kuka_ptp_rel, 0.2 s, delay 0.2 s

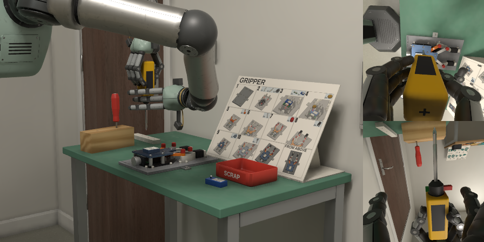R joints 72 54 -109 97 11 42 -25, 527 -52 212, 5 99 -10, -100 5 1, 126, tips 0 -76 145, 23 103 129, 0 74 147, -23 103 129. L joints 124 1 -120 95 -59 32 0, 503 -27 267, 0 1 -100, 100 -4 0, 36, tips 0 28 145, 23 -25 147, 0 -26 146, -23 -22 146. Torso joints 778. Base. Camera -473 -1365 414, 63 76 -17, 77 -64 0

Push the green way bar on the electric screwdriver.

R: PTP_REL {A1 0.27, A2 -1.32, A3 -0.10, A4 -2.30, A5 0.62, A6 0.95, A7 1.08}
L: PTP_REL {A1 0.05, A2 0.08, A3 0.00, A4 0.02, A5 -0.01, A6 0.05, A7 -0.06}
L: GRIP(21.4)
